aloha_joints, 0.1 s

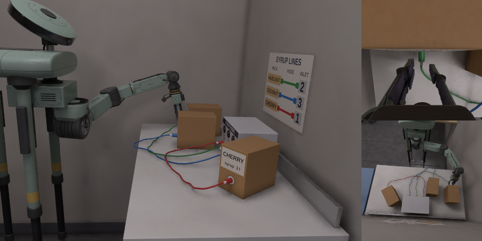R joints -77 99 75 63 -94 -94 14, 722 447 91, 23 0 -97, -3 -100 0, 36. Torso joints 602. Base. Camera 542 -1194 500, 11 96 -25, 99 -10 5
[-1.347, 1.724, 1.315, 1.104, -1.648, -1.644, 0.237, 0.30, 0.602, 0.000, 0.000, 0.000]

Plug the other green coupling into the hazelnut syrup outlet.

[-1.404, 1.774, 1.274, 1.139, -1.693, -1.700, 0.236, 0.30, 0.601, 0.000, 0.000, 0.000]
